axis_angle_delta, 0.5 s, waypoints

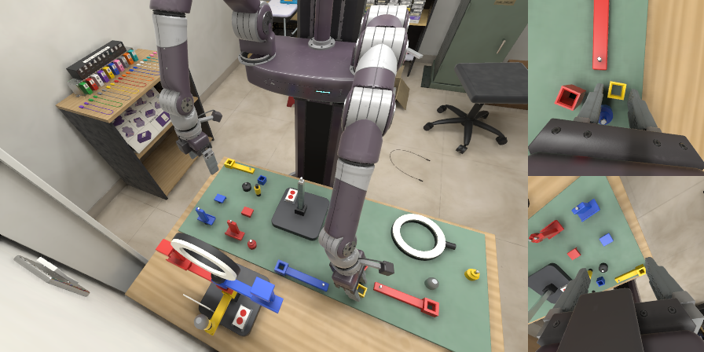R 436 -221 197, 0 0 -100, -33 -94 0, 94. L 570 311 28, 7 37 -93, 99 -13 2, 42. Base. Camera 809 227 765, -53 -33 -78, -41 90 -11

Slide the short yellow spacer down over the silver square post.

right position: 0.0 0.0 0.0
left position: 0.0 0.0 1.1; rotation: -0.02 0.16 -0.99 1.0; gripper: 1.4
base: 0.0 0.0 0.0
